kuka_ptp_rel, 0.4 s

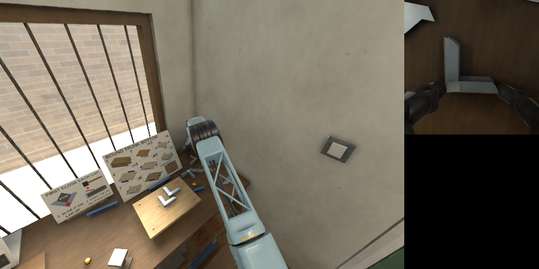R joints -10 63 -14 58 14 60 -40, 939 53 28, 0 -1 -100, 81 59 -1, 71, tips 0 -48 176, 30 112 167, 0 46 178, -30 111 168. Torso joints 450. Base. Head -12 33. Camera 27 185 841, 82 -18 -55, -21 -98 0

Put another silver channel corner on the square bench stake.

PTP_REL {A1 -0.33, A2 -3.03, A3 -0.50, A4 0.60, A5 -0.26, A6 2.46, A7 0.07}
GRIP(56.1)
SET_thumb({thumb_x 0.0, thumb_y 1.1, thumb_z -0.6})
SET_index({index_x 0.0, index_y -1.9, index_z 1.3})
SET_ring({ring_x 0.0, ring_y -9.8, ring_z 5.6})
